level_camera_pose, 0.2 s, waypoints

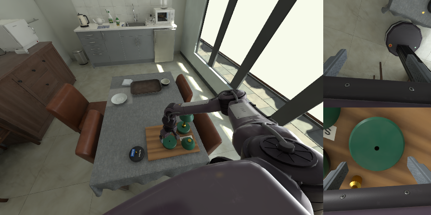R 48 743 363, 0 100 0, -79 0 -61, 110. L -476 230 -44, 0 100 0, 90 0 43, 110. Base. Head -26 49. Camera 809, 0 75 66, 100 0 0
R512686341500600500421500439110 L381558239500600500590500543110 B500500500 E500500

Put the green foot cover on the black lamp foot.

R512688341500600500420500440109 E504499
